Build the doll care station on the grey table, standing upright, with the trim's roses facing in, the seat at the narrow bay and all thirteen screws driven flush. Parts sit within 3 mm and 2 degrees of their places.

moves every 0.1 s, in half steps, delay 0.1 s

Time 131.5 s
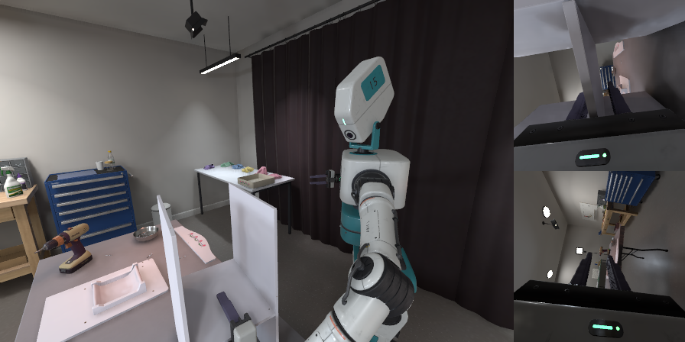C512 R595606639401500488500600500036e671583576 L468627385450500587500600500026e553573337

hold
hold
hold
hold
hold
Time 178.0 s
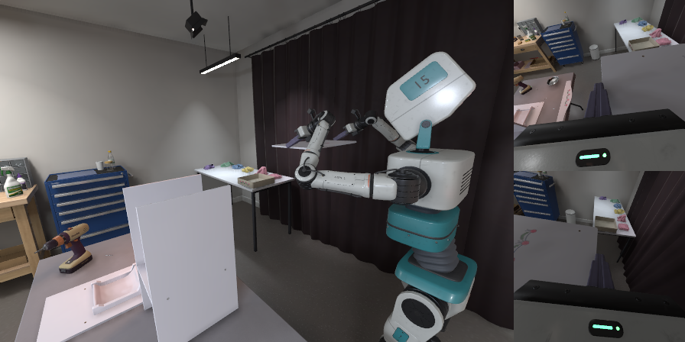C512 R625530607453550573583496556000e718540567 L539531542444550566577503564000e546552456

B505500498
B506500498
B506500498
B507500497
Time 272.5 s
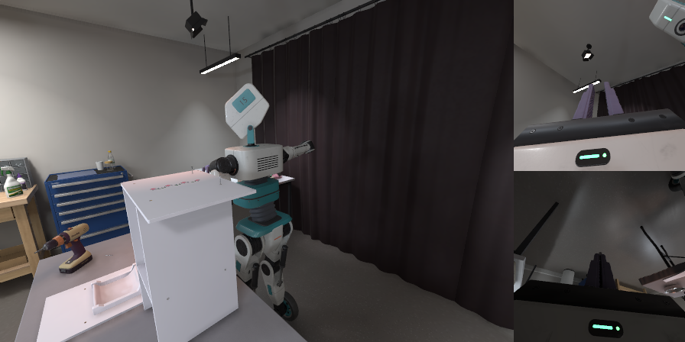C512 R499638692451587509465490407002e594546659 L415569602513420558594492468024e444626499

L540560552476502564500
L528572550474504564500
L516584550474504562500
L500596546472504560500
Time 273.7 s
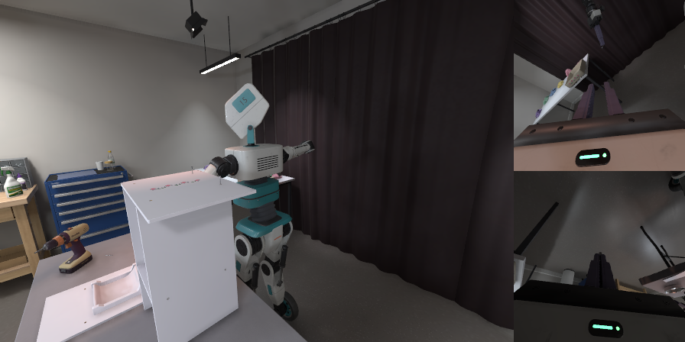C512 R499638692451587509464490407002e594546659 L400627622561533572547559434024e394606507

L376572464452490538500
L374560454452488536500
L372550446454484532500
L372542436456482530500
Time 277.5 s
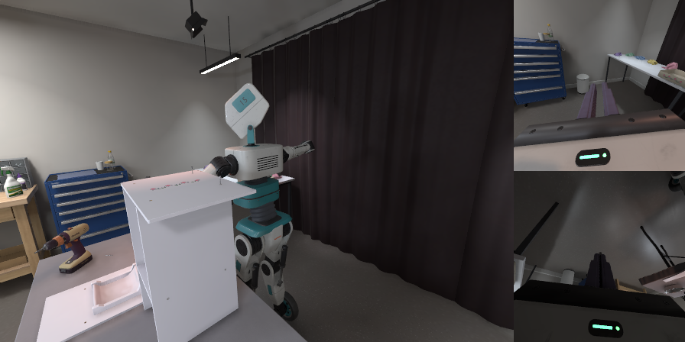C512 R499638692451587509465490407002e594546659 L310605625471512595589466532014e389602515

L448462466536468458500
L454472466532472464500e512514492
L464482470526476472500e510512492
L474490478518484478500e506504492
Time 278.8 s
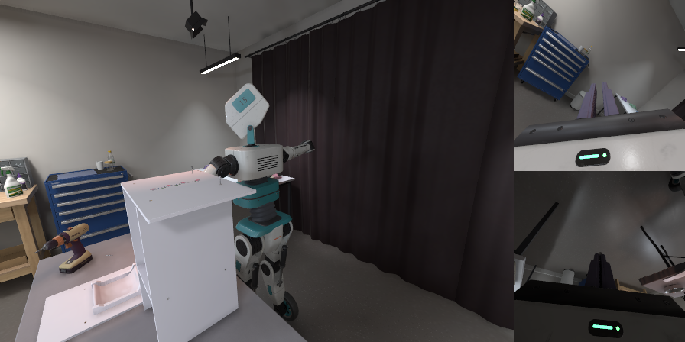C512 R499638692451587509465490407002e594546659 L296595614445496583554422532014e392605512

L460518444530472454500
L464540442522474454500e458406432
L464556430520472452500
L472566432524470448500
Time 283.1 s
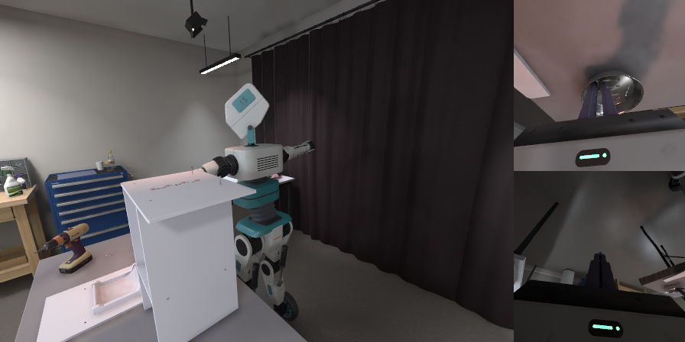C512 R499638692451587509465490407002e594546659 L323670566477593529421500438011e383580493

L500506498500500500489
hold
hold
hold
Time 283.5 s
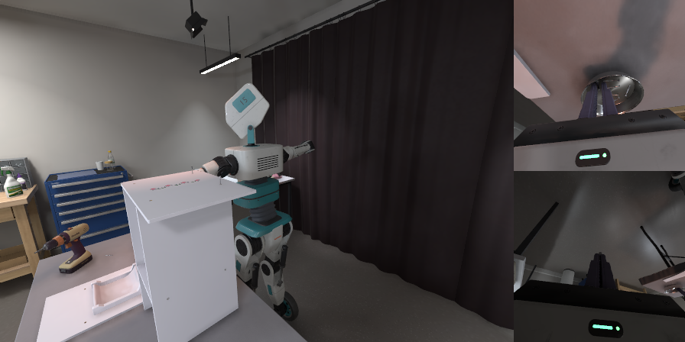C512 R499638692451587509465490407002e594546659 L323670566477593529421500438003e383580493

hold
hold
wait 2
L502480502
L504450504
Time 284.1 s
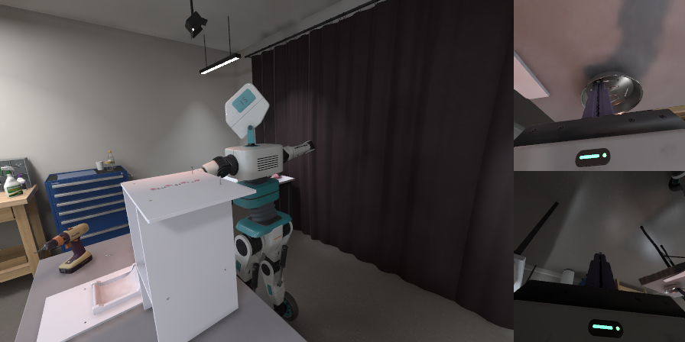C512 R499638692451587509465490407002e594546659 L323670566477593529421500438002e383580493

L504428522506498494500e494468490
L512424548516496488500
L522426582528494478500
L534428610538494470500
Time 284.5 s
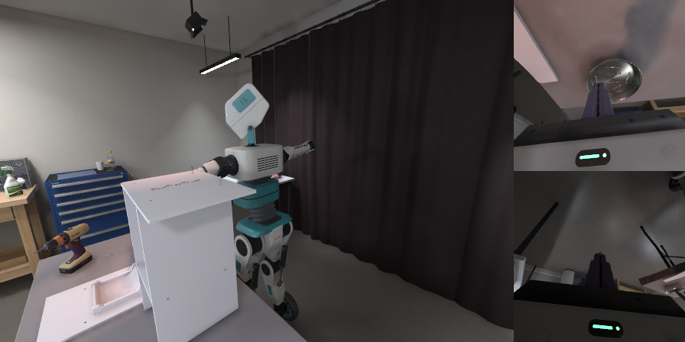C512 R499638692451587509464490407002e594547659 L325654573482591536423510437002e381575492

L542426618542492468500
L546422616542490468500
L554420610544490466500
L562416604546492464500
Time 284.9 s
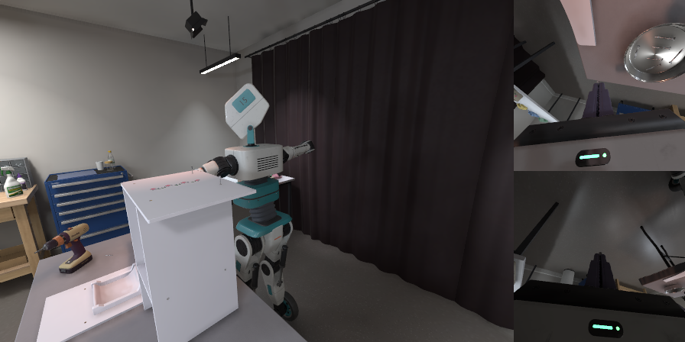C512 R499638692451587509465490407002e594547659 L333640596498581559432542440002e380578497

L570412594550490464500
L576408586552490462500e512518488
L582408572552490460500e518522482
L586410558552490460500
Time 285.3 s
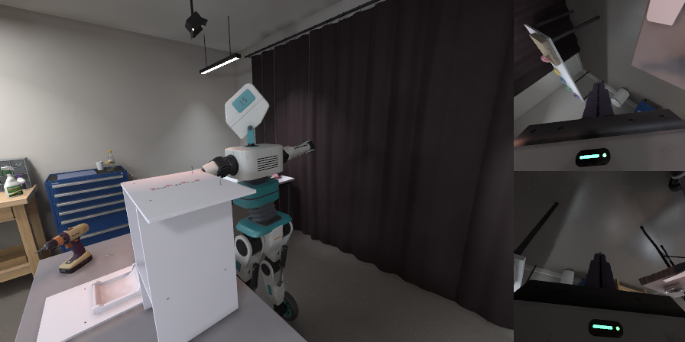C512 R499638692451587509465490407002e594547659 L348621617511553584453578458002e382582497

L588414542554490460500
L586418530554490460500
L586422518552490460500
L584426506552488460500e600616500
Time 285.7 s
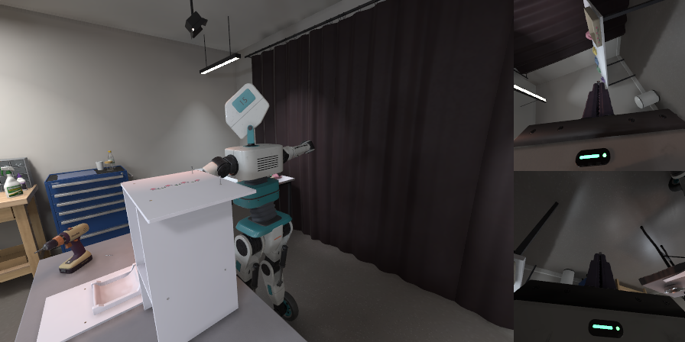C512 R499638692451587509465490407002e594546659 L367602627514512598483598490002e389592492

L582432496554488460500e634636520
L578436488554488460500e660630537
L570442484550490464500
L560450482544490468500
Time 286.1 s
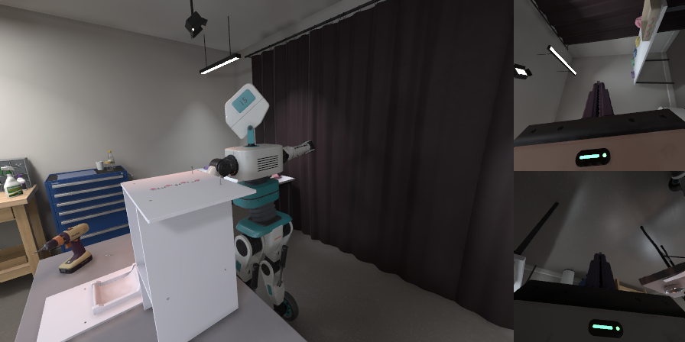C512 R499638692451587509464490407002e594547659 L385586627502471596513595529002e416617495

L546464484534492474500e640548554
L534474486524496482500
L518486494514498490500
hold
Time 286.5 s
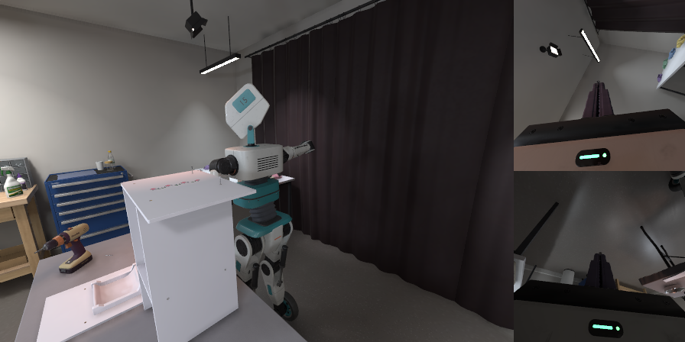C512 R499638692451587509464490407002e594547659 L395578623488448585528580553002e445629505

hold
hold
B499500501
L500500500 B494500507
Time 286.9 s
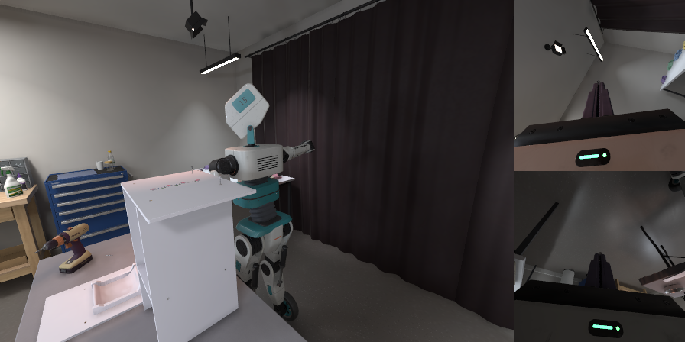C512 R499638692451587509465490407002e594547659 L396577623487446583529578555002e447629507

B485500518
B474499531
R500498498 L502498494 B464499543
R498498498 B456498553
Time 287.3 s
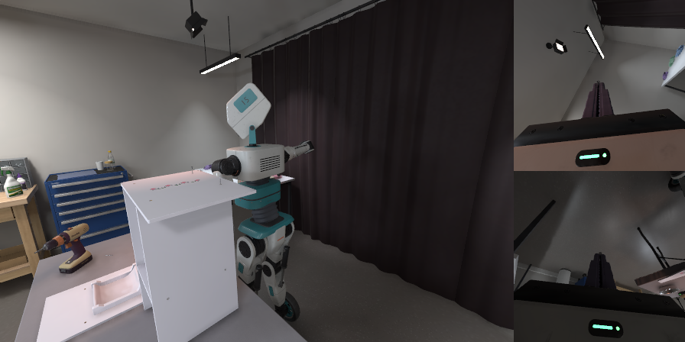C512 R495639686451587506471490405002e592547660 L397577610482446582525578557002e459629495

B449497562
L500500498 B444496568
B440496573
B438496575
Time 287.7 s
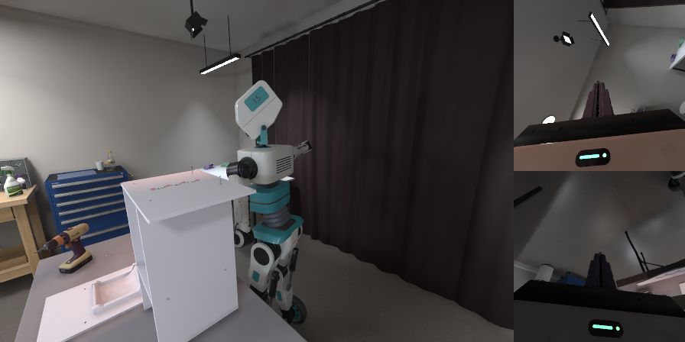C512 R487638667450587496490490401002e587547661 L407577573466446577514578561002e491629471

R500500500 B439496574
B442496571
B446496567
B451497560
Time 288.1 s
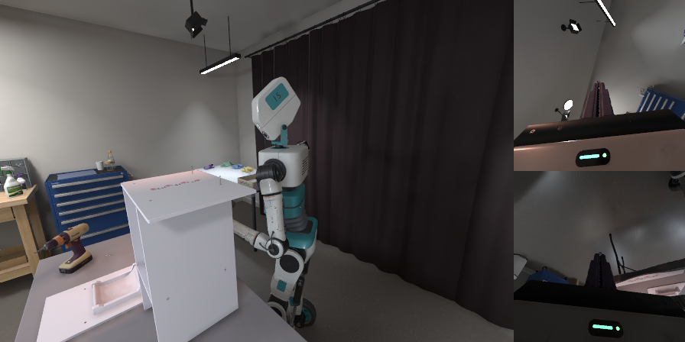C512 R484638644452587485512490401002e583547660 L426577534450446568500578562002e530629455

B458498551
B467499540
R501502503 L498500503 B477499528
B488499516
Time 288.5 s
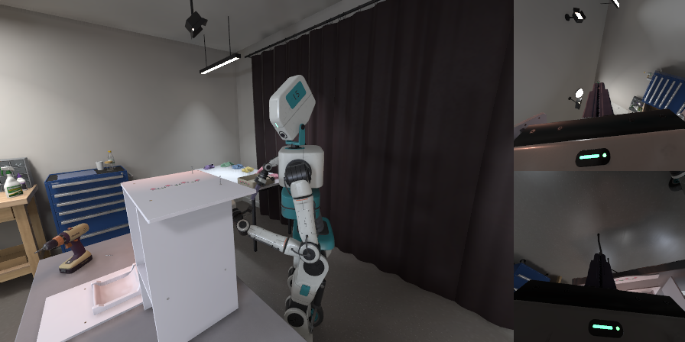C512 R484638629455587479526490404002e580547660 L443577512440446560491578562002e555629449

R500502503 L496502505 B493500501
B486501484
B470501467
R507496500 L507494500 B456502454
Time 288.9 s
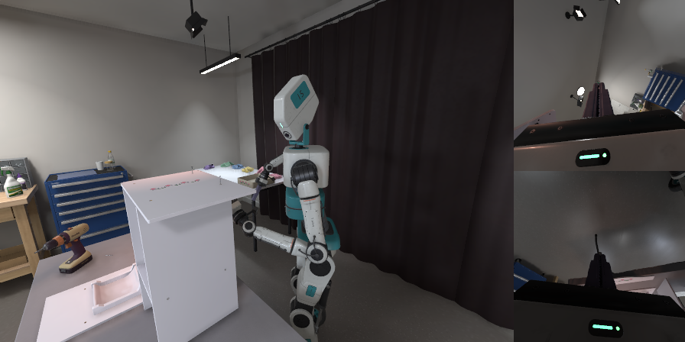C512 R488639629456587479526490404002e585547659 L446578513440446560491578562002e557629449

B450502449
B452502452
B463501462
L498502499500502500500 B480501478
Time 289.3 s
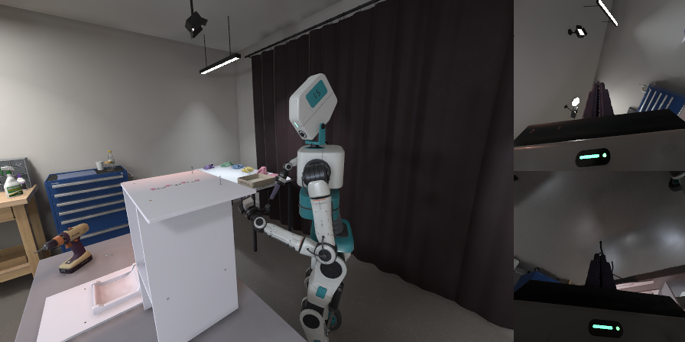C512 R525638635452586485512490401002e624546650 L467577526450446568500578562002e566629447

R496502500
R491502500
L496502500
R502500501
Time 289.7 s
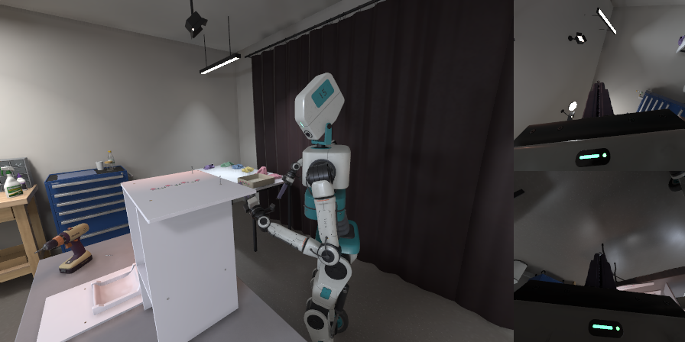C512 R533638635452587487508490401002e634547647 L471578528453446570503578562002e567629446

L503498499
hold
hold
L487466496
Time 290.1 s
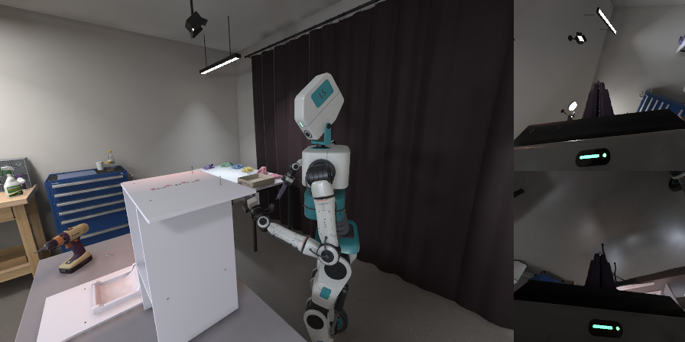C512 R534638635452587487508490401002e634547647 L471577528453446570503578562002e567629446

L470430488504498497500
L454406480506492492500
L445394471511486487500
L436390458519480483500
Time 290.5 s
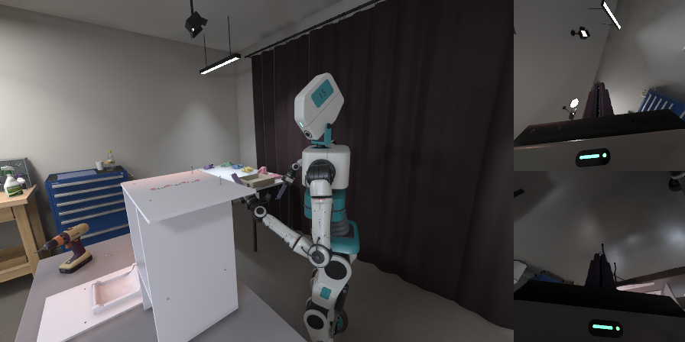C512 R534638635452587487508490401002e634547647 L462558524447446565504575566002e552627439

L431394445526474477500
L425402433532468471500
L425414424536462466500
L427432421538460463500
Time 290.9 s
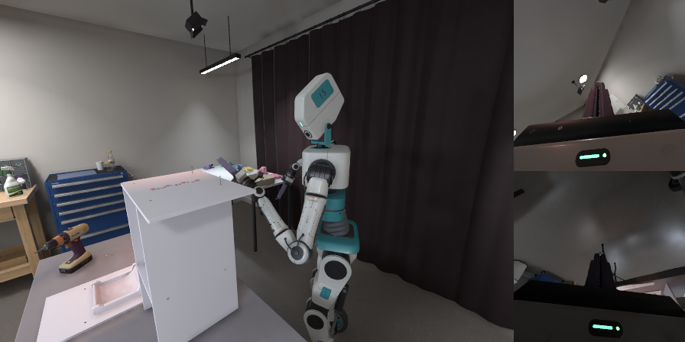C512 R534638635452587487508490401002e634547647 L448539512427446542501561580002e536622437

L429446417538460463500
L433458413538460463500
L435468409538460463500e432466634
L437478405538460463500e435450635
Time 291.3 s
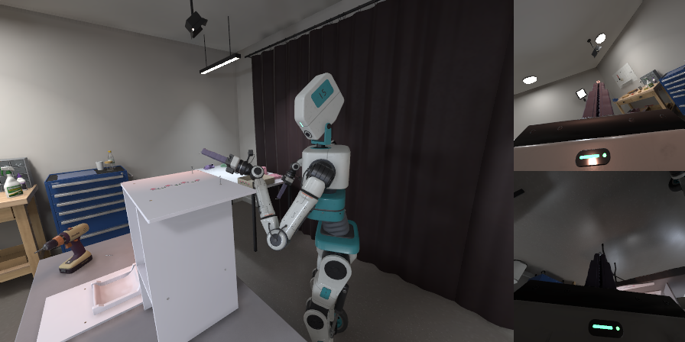C512 R534638635452587487508490401002e634547647 L433527494407463504489537592002e517617454

L437486404538460463500e431430611
L436494396539460461500e431414584
L437502390538460463500e434402559
L438508384537462464500e440400533
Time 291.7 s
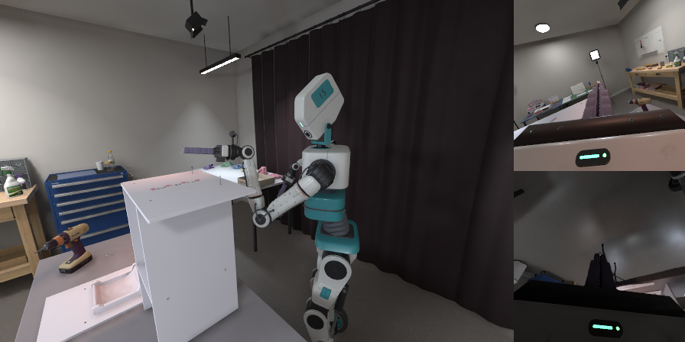C512 R534638635452587487508490401002e634547647 L419524472405493469468515594002e502603477

L437514381534464465500e446400512
L438518379531468468500e452404493
L441524381526472473500e462416477
L445526392521478479500e472432467
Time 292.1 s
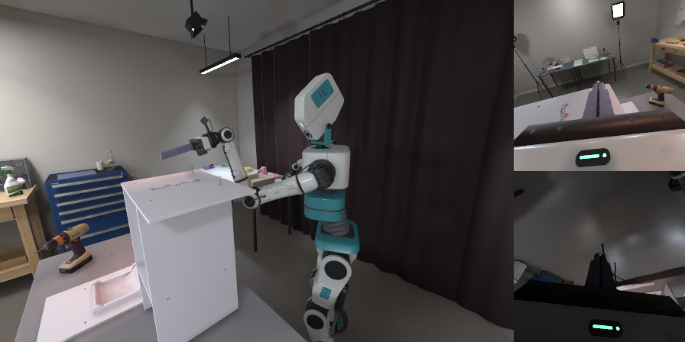C512 R534638635452587487508490401002e634547647 L405527443420529447445502584002e488576479

L453524404517482484500e478440463
L463522425512488488500e485456466
L473516445508492493500
L483510470
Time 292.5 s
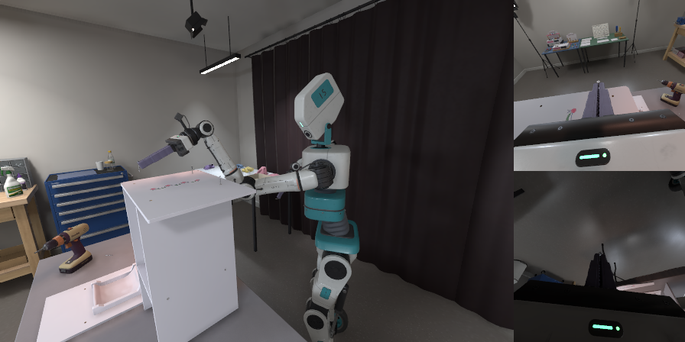C512 R534638635452587487508490401002e634546647 L397531426430542443437499578002e485566472

hold
hold
hold
hold
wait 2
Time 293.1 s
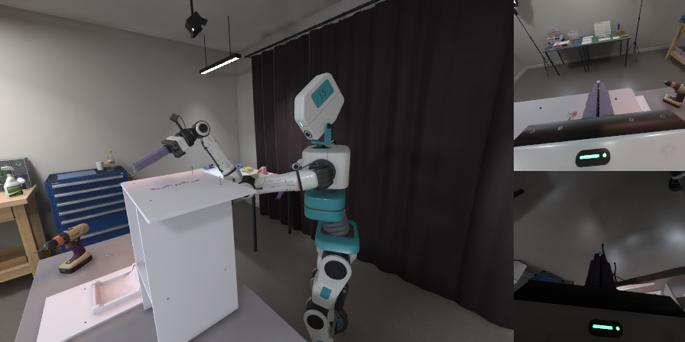C512 R534638635452587487508490401002e634547647 L396532425430542443437500577002e485566472

hold
hold
L497500501
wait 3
L487512514
L474524527
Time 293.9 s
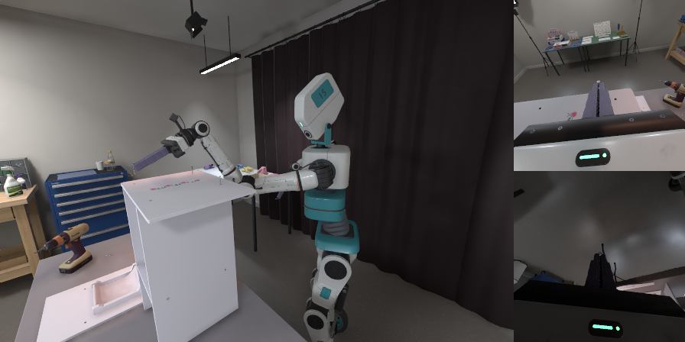C512 R534638635452587487508490401002e634547647 L395532425430542443437500577002e485565472

L468530534
L472528531
L483526521
L493524510
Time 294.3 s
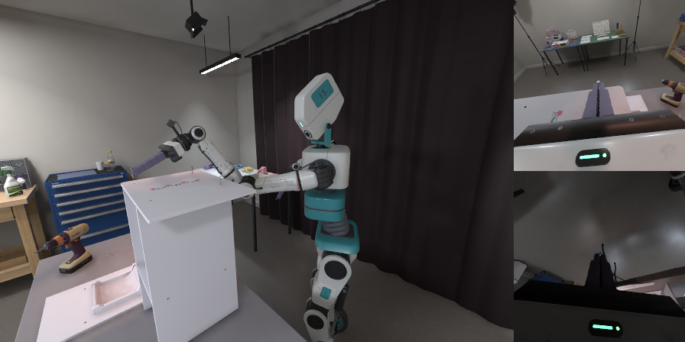C512 R534638635452587487508490401002e634547647 L390538432430542443436500577002e485566474

L496522503
L497518501501500498500
L500516500
L500518500
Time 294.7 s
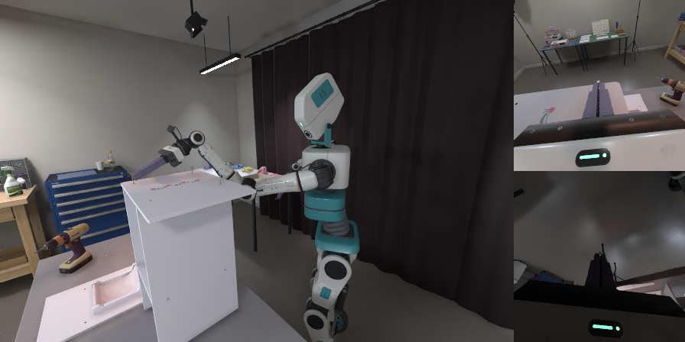C512 R534638635452587487508490401002e634546647 L389542433430542443437500577002e486570475

L498512499
L498504499500500500500
hold
hold
L500500500500500500516
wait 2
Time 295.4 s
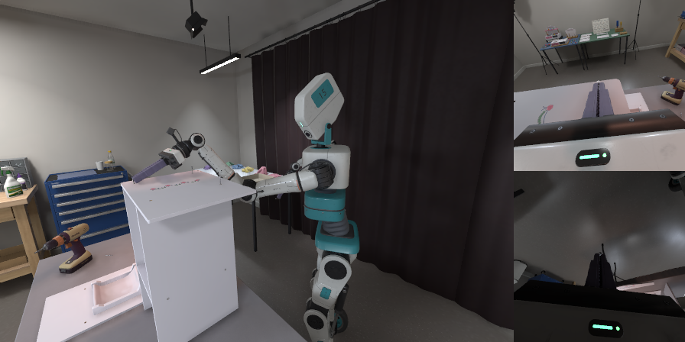C512 R534638635452587487508490401002e634547647 L389544433430543442436500577002e486571475

hold
hold
hold
hold
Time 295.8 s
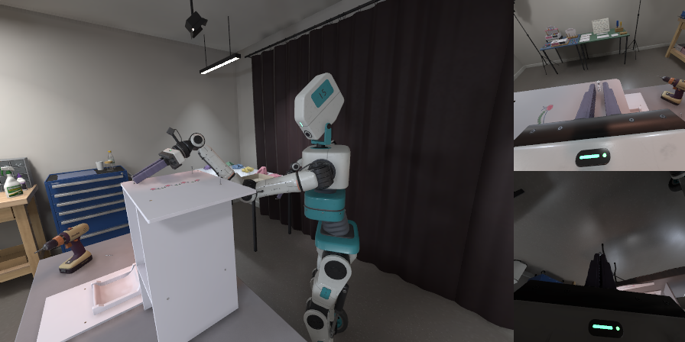C512 R534638635452587487508490401002e634547647 L389544433430543442436500577018e486571475

hold
R468496511511486505500 L509488509
R431492525521470512500 L521476517
R404486534531458515500 L531468524497498501500e502498510
R390478536538454518500 L536462526494496504500e504504511
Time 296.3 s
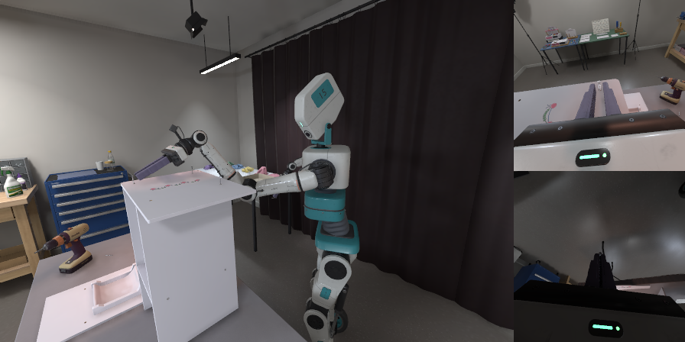C512 R524637639449585488524501403002e630551649 L392541435430543442436500577018e486570477

R383466533542452518500 L547456527484492510500
R379460526543452516500 L558448528473488516500
R380452520544452514500 L566446529467486518500
R380444514547452513500 L570446529465486517500
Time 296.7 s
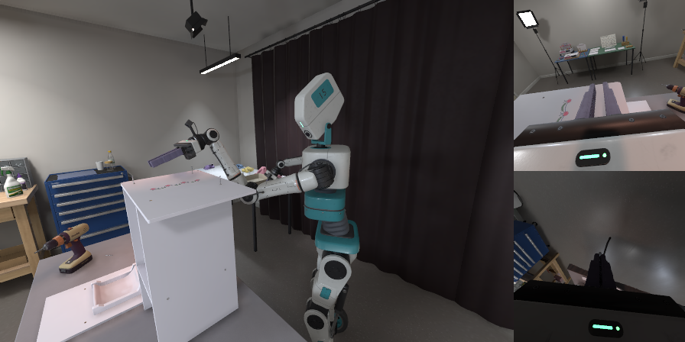C512 R498630645442581493555533423002e615566652 L403530441431527433431506572018e488575480

R383434508548454512500 L575450529466484515500
R386428503548456510500e398506491 L578454531469484514500e512534494
R391420497549456508500 L580458532472484513500e511530492
R396412490550458506500 L582464528472484511500e512528494
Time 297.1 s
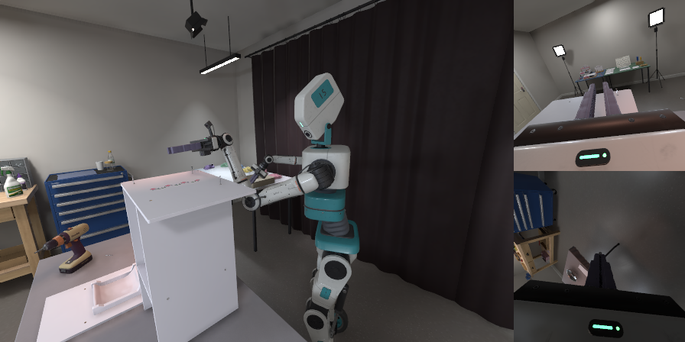C512 R470613646437577501573561469002e587571649 L422519449438499421422514561018e492585480

R403408485550460506500 L584468529473484509500e512526494
R409402481551462504500 L586474530476484508500e512524494
R418396476552462503500 L587478531477484507500e512522494
R424392473551464500500 L590484530478482505500e512522494
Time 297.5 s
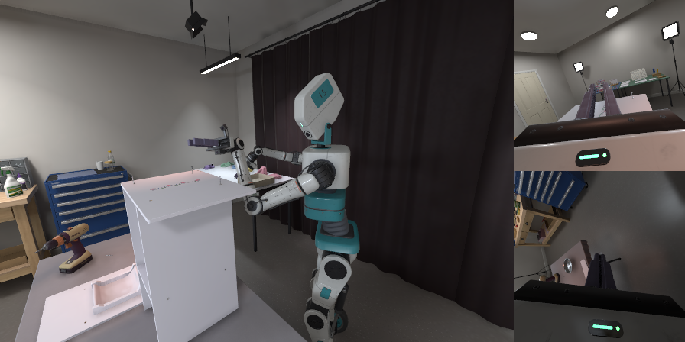C512 R450591642433574510574565517002e566563643 L441513456448480417415519549018e495591479

R433388468551466500500 L590490530478482505500e512522494
R440384463552468498500 L588494529478480505500e511524490
R451382459553470496500 L591498528479480503500e514526493
R458380458551472495500 L590502525479478503500e527538508
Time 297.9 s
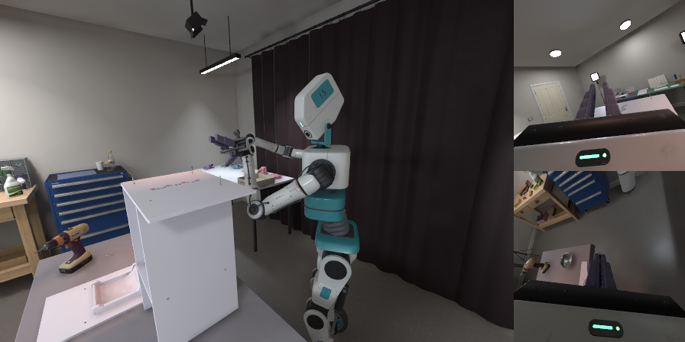C512 R438569635431570520567552553002e554552636 L458511462458467416409523536018e497595478

R466380455551474495500 L588506524479478503500e532540507
R474380452552476494500 L582510524479478501500e525534490
R486386451550480493500 L573510519481480502500
R493398455543482494500 L559510515482482500500
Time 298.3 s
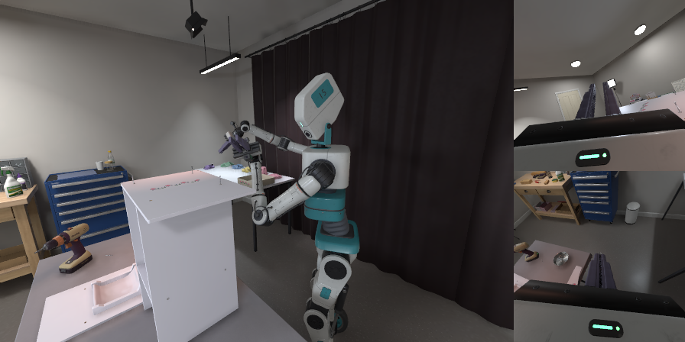C512 R431543625429563532556522580002e544536623 L476513467471453416405525519018e503603478

R497420465533486496500 L547508513487484500500
R500444476524492496500 L534506512491488500500
R500472487512496497500 L519504507494494499500
L505502503497498501500
